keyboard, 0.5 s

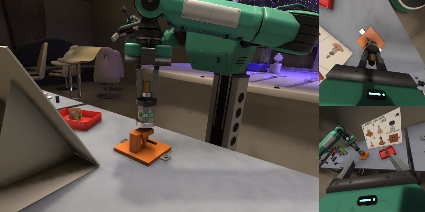R -159 -49 941, -14 36 -92, -93 28 24, 110. L -26 111 499, 0 100 1, 100 -1 5, 25. Camera 275, 2 28 96, 100 -6 0

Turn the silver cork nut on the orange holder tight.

L> i1 e57 j1 x5
